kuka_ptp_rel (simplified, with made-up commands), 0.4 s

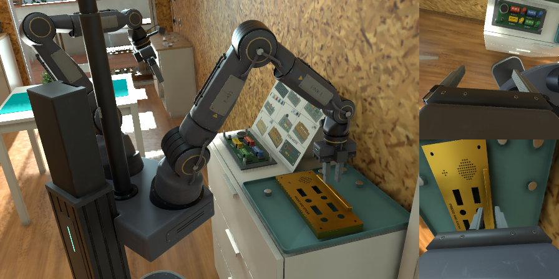R joints 22 22 -20 97 -10 50 -87, 374 -488 892, 0 0 -100, 79 -61 0, 26. L joints 1 -15 13 110 -11 72 -19, 336 211 1123, 27 -15 -95, -50 -86 0, 110. Torso joints 486. Base. Camera -556 -875 1493, 66 62 -43, 66 -75 -7

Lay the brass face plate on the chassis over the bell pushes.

R: PTP_REL {A1 0.22, A2 0.65, A3 -1.47, A4 -0.74, A5 1.79, A6 -0.06, A7 -3.77}
